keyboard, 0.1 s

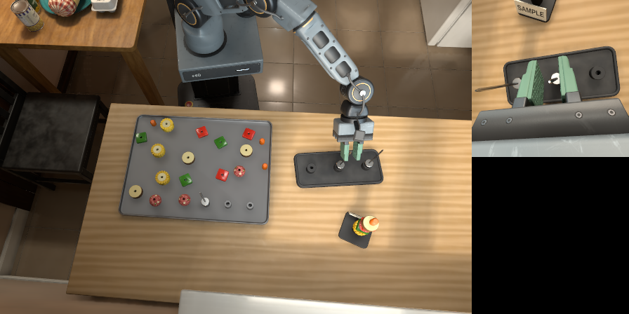R 297 880 333, 3 70 -71, -100 0 -5, 23. Camera 1865, -3 94 35, 100 4 0

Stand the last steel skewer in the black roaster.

> z8
